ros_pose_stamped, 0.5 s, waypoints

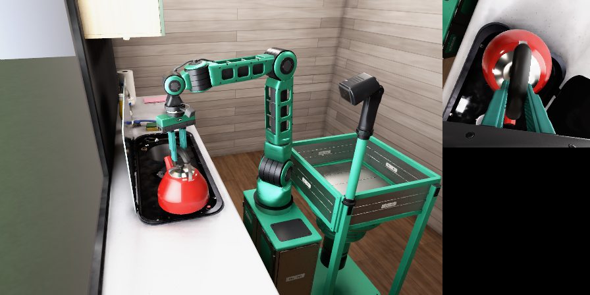R 681 -16 220, 0 0 -100, 94 34 0, 26. Camera 792 966 762, -24 -86 -46, -96 27 0
pose: {position: {x: 0.6808, y: -0.0162, z: 0.2205}, orientation: {x: -0.576, y: -0.817, z: 0.000, w: 0.003}}
gripper: {position: 0.0259}

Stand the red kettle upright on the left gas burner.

pose: {position: {x: 0.6979, y: -0.1075, z: 0.1972}, orientation: {x: -0.578, y: -0.816, z: 0.000, w: 0.002}}
gripper: {position: 0.0005}
